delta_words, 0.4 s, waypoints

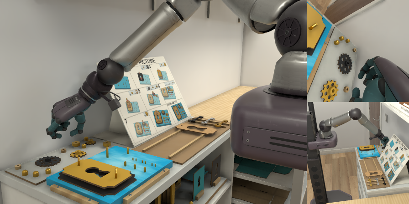R -257 285 810, -25 90 35, -81 0 -58, 12, tips 18 28 106, 18 66 107, 6 43 74, -10 40 66, -22 39 59. Base. Camera 346, 0 22 98, 100 0 0

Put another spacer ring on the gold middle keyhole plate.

R left 18 down 27 away 24 tipaway 3 cw 3 tipleft 2 open 1t500500500i500501500m500500500r500500500l501499500 B500500500
